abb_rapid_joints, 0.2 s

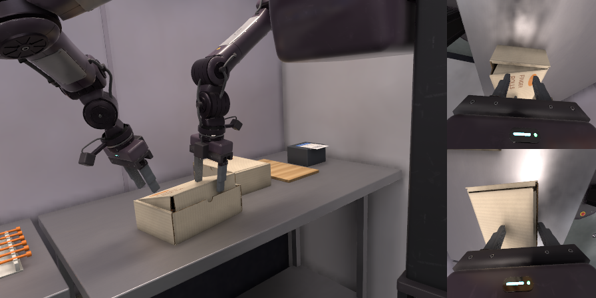R joints 88 5 -124 91 -55 -12 82, 436 8 108, 17 1 -98, -98 -6 -17, 70. L joints 58 52 -78 91 -61 0 36, 479 168 137, 3 -43 -90, 100 6 0, 48. Torso joints 928. Base. Camera -213 564 367, 71 -67 -20, -70 -71 -7
T_ROB_R: MoveAbsJ [88.3,4.8,-123.6,91.0,-55.1,-12.4,82.5], vmax, fine, tool0;
T_ROB_R: g_MoveTo 69.7;
T_ROB_L: MoveAbsJ [58.1,51.6,-78.1,91.2,-60.7,0.4,36.0], vmax, fine, tool0;
T_ROB_L: g_MoveTo 48.1;
Set_torso [928.3];
Set_base [0.0,0.0,0.0];

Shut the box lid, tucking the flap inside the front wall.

T_ROB_R: MoveAbsJ [86.0,3.9,-124.1,87.3,-54.3,-10.0,80.2], vmax, fine, tool0;
T_ROB_R: g_MoveTo 69.5;
T_ROB_L: MoveAbsJ [60.8,44.5,-77.3,88.3,-63.6,-1.4,39.9], vmax, fine, tool0;
T_ROB_L: g_MoveTo 34.1;
Set_base [-0.2,0.1,0.0];
